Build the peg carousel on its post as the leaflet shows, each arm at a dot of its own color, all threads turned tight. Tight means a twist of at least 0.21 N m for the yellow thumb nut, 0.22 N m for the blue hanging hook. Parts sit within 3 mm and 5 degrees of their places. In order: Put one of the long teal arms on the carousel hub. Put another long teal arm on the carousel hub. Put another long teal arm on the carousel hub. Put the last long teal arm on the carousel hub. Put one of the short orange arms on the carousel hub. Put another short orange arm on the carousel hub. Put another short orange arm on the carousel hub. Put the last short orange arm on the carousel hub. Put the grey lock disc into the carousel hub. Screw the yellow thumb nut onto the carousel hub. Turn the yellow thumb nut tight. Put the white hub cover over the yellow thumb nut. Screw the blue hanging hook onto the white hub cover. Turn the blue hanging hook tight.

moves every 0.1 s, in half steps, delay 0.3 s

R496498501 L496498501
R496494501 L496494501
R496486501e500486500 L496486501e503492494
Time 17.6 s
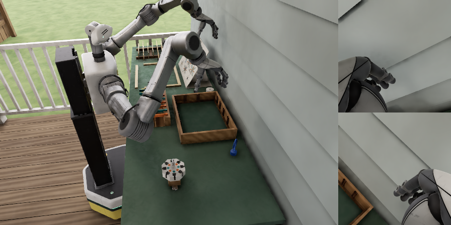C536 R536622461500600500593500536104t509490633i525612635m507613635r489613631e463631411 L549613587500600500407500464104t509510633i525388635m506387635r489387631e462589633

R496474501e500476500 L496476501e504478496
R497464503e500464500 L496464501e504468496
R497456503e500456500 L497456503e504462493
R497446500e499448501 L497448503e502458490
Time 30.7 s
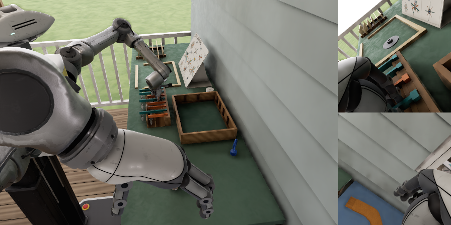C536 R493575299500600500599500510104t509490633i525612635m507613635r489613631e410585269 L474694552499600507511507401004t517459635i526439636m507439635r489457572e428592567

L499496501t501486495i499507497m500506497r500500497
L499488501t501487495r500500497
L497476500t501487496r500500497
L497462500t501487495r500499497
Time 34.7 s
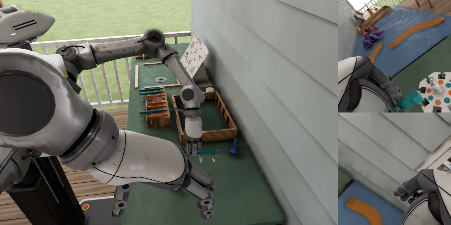C536 R493575299500600500599500510104t509490633i525612635m507613635r489613631e410585269 L515674417500600493493507599001t517457634i526440635m507440635r489453560e476594515

Lt501487495
Lt501487495
Lt501487495
L497498503t501487496
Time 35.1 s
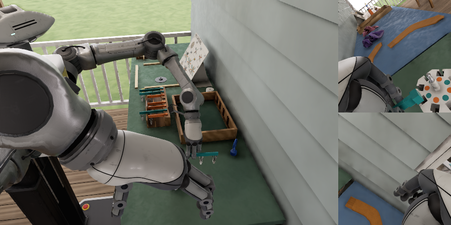C536 R493575299500600500599500510104t509490633i525612635m507613635r489613631e410585269 L515676416500600493493507599001t517457634i526440635m507440635r489453560e476595514

L496498504t501487496
Lt501487495
Lt501487495
Lt501487495
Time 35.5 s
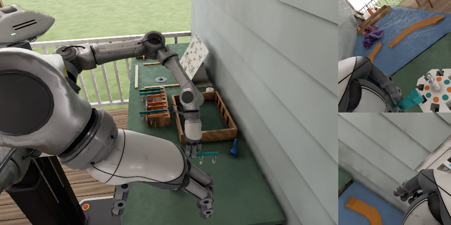C536 R493575299500600500599500510104t509490633i525612635m507613635r489613631e410585269 L515676417500600493493507599001t517457634i526440635m507440635r489453560e476595515

Lt501487495
L497504494501498499500t501487495
L499518482500496497500t501487495
L498526477502496496500t501487496
L496528484502496496500t501487496
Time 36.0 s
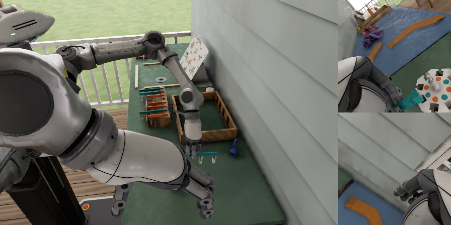C536 R493575299500600500599500510104t509490633i525612635m507613635r489613631e410585269 L514676417500600493493507599001t517457634i526440635m507440635r489453560e476595515

L497518491500496497500t501487495
L497508500t501487495
Lt501487495
Lt501487495
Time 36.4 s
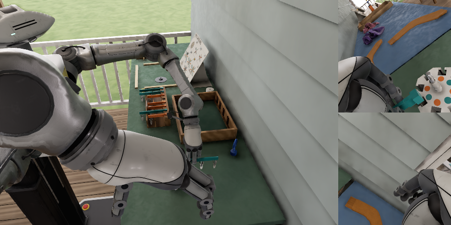C536 R493575299500600500599500510104t509490633i525612635m507613635r489613631e410585269 L514682413503600494489506599001t517457634i526440635m507440635r489453560e478597510

Lt501487495
Lt501487496
L497500500499500499500t501487496
L499504501t501487495i498506498
